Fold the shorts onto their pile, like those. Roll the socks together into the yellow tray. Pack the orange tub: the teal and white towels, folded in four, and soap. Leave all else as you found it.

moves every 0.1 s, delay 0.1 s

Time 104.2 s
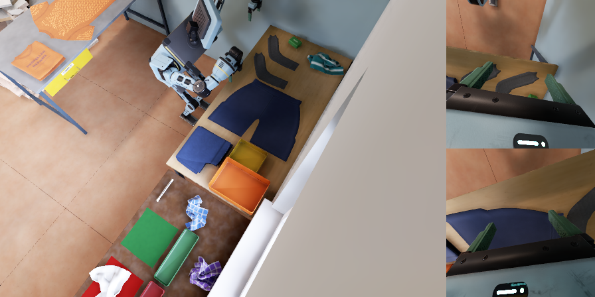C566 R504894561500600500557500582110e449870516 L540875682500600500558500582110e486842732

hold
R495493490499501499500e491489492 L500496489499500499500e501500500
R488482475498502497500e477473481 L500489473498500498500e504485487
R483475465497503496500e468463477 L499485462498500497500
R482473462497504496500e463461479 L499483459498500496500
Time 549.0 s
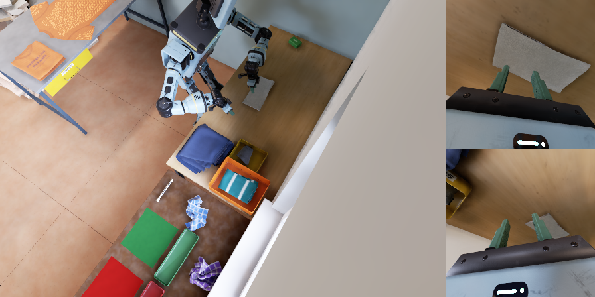C566 R497894487539592510449512585047e400843465 L536907537515598488532507594047e553863618

R501495491504505505503 L493504481509512498503
R502494490505505505500 L493503481509512497500
R502494490504505505500 L494503482508511497500
R501496494502503503500 L497502489505506499500
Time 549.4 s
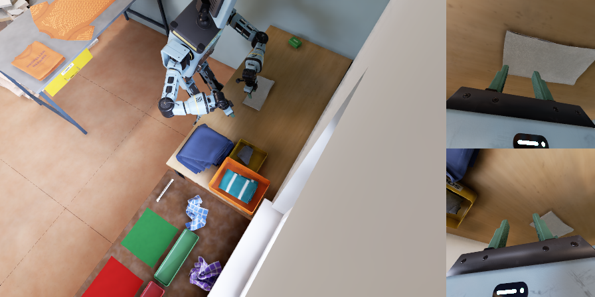C566 R498891483532594514456502590050e403842464 L532908529517599498549493587050e546860606

R500499498501501501500
hold
hold
L500513494501498500497
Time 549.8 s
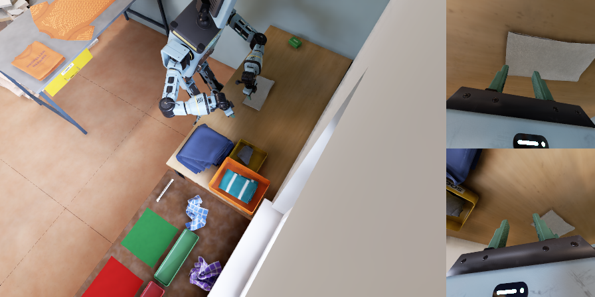C566 R498891482531594514458500591050e404842464 L532909527517598501552490585050e543859601

L500526489502496501500
L499531488502496502500
L500528489502496502500
L500522493
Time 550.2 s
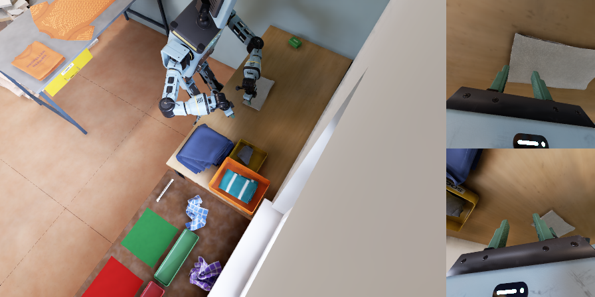C566 R498891482531594514458500591050e404842464 L532919523515599505547489587047e538862597

L500516497
L500514500
L501513500e498502499
L501508500e499500499
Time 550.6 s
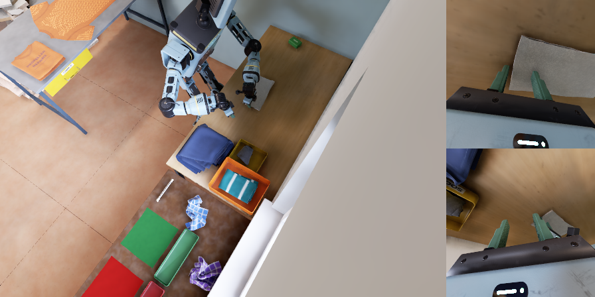C566 R498891482531594514458500591050e404842464 L532927522514599506546488588047e534866595

L500502500
hold
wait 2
L500501500500499500500
L500502501501499500500
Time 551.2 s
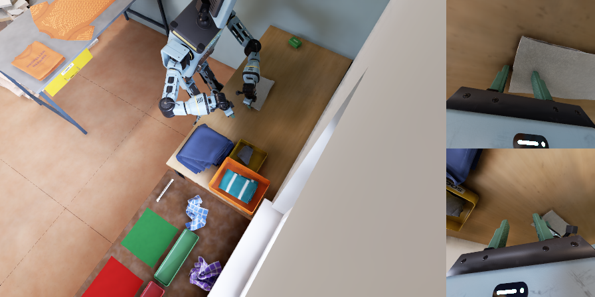C566 R498891482531594514458500591050e404842464 L532928522515599505546489588047e534866595

L500503501
hold
L500502500
L501503500
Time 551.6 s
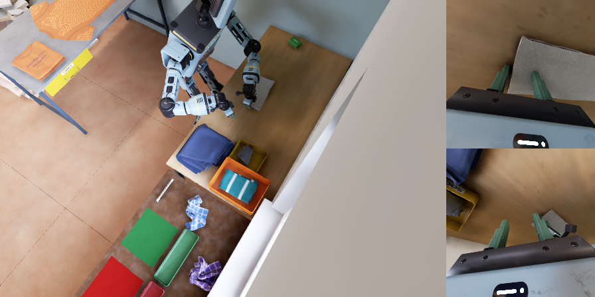C566 R498891482531594514458500591050e404842464 L532929522514599506546488588047e533866595

L501503500
L501503500
hold
hold
L500502500
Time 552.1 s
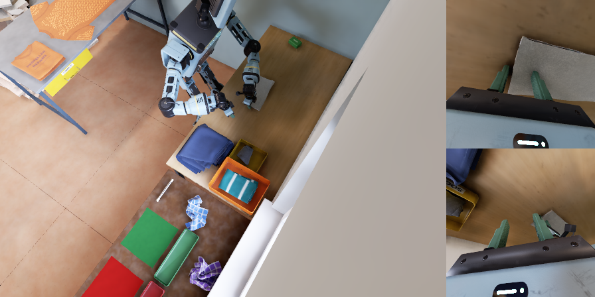C566 R498891482531594514458500591050e404842464 L532930522514599506546488588047e533866595

L500502500500500499495
hold
L501502500501500500491
L501502500
L501502500501500499494
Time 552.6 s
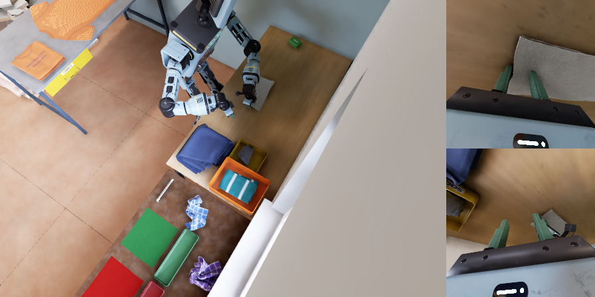C566 R498891482531594514458500591050e404842464 L532930522515599507546487588037e533866594

hold
L500502500500499499495
hold
L500502500501500500494
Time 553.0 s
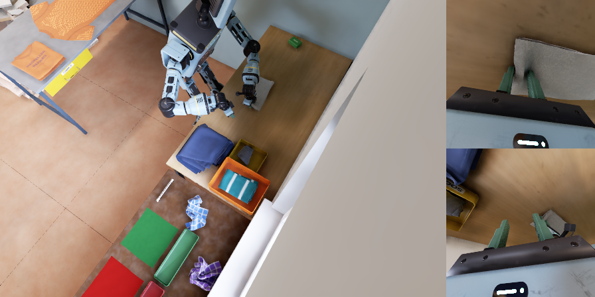C566 R498891482531594514458500591050e404842464 L532930522516598507545486588028e532866594

hold
L500502500501500500494
hold
L500503500500500499495
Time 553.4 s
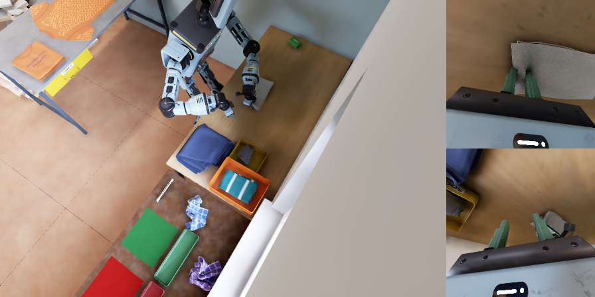C566 R498891482531594514458500591050e404842464 L532930522516598509545485588018e532866593

hold
L500502500501500500494
hold
L500503499500499500497
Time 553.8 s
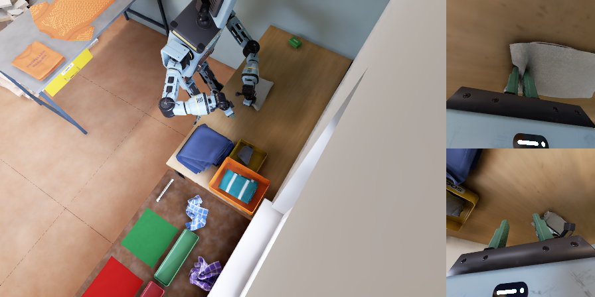C566 R498891482531594514458500591050e404842464 L532930522517598510545483588010e531866593

hold
L499502499500500500500
L499502499501500500500
hold
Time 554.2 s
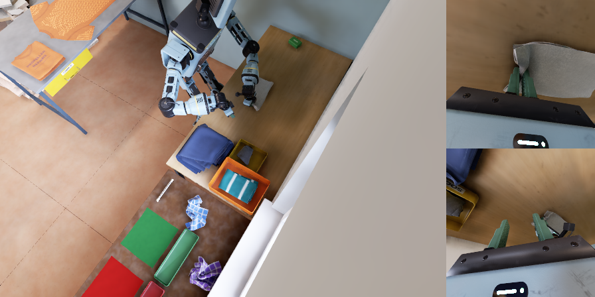C566 R498891482531594514458500591050e404842464 L532930522517598511545483588007e531866592

hold
L500503500
hold
L500502500
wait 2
L500496501
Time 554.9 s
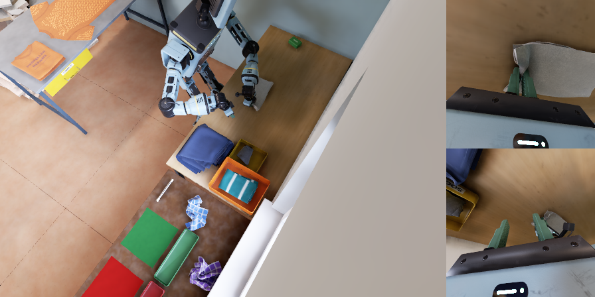C566 R498891482531594514458500591050e404842464 L532930522517598512545482588007e530866592

L501490503499500500500
L502487503
L502486503499500501500
L502486503499500501500
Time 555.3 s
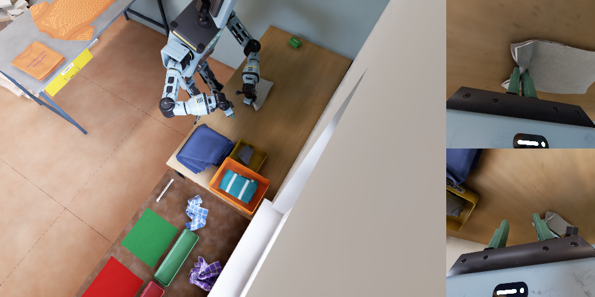C566 R498891482531594514458500591050e404842464 L533925523517598510545483588007e533864593

L502487504
L501492502499500500500
hold
L500500500
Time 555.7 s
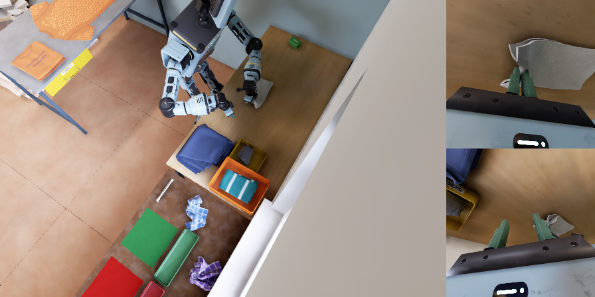C566 R498891482531594514458500591050e404842464 L534921524517598509545485588007e536863596

hold
L500499501
L503492506499501501500
L506485510497501502500
L507482512496500502500
L506482512496500503500
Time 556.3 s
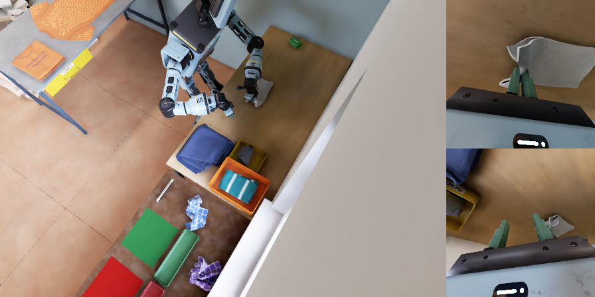C566 R498891482531594514458500591050e404842464 L535917527515599507546487588007e540862599

L506482512496501503500
L507483513496501503500
L507487514495501503500e517496522
L508492515494501504500
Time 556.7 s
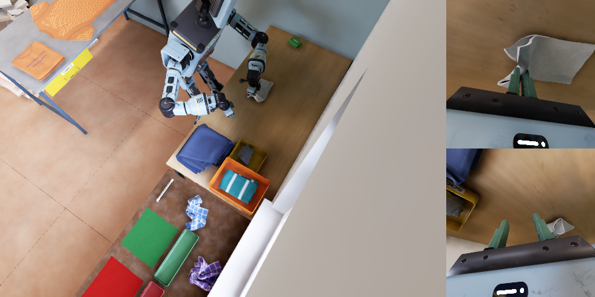C566 R498891482531594514458500591050e404842464 L538909532511599500547495588006e547861608

L508494515493501504500
L508493515493500504500
L508494515493500504500
L508494515493501504500
